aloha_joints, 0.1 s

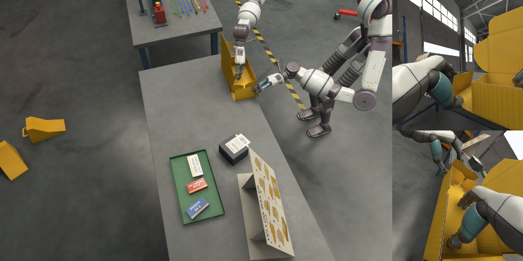R joints 88 38 -80 93 76 -46 -23, 751 -35 822, 12 -3 -99, 32 95 1, 102, tips 20 -4 152, 29 120 154, 6 118 154. L joints 34 34 -43 115 -50 -71 111, 702 186 846, 80 -1 -60, -48 -61 -63, 50, tips 17 -25 152, 30 -95 155, 6 -96 154. Torso joints 469. Base. Camera 1249 1320 2149, -7 -58 -81, -97 22 -8
[0.595, 0.585, -0.753, 2.005, -0.878, -1.242, 1.932, 0.42, 0.017, -0.025, 0.152, 0.030, -0.095, 0.155, 0.006, -0.096, 0.154, 1.532, 0.666, -1.404, 1.615, 1.330, -0.803, -0.401, 0.86, 0.020, -0.004, 0.152, 0.029, 0.120, 0.154, 0.006, 0.118, 0.154, 0.469, 0.000, 0.000, 0.000]

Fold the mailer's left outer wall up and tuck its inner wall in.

[0.614, 0.603, -0.771, 2.012, -0.845, -1.220, 1.875, 0.48, 0.015, -0.018, 0.153, 0.030, -0.095, 0.154, 0.006, -0.096, 0.154, 1.521, 0.661, -1.410, 1.598, 1.329, -0.794, -0.415, 0.83, 0.021, -0.001, 0.154, 0.030, 0.118, 0.155, 0.006, 0.117, 0.154, 0.468, 0.000, 0.000, 0.000]
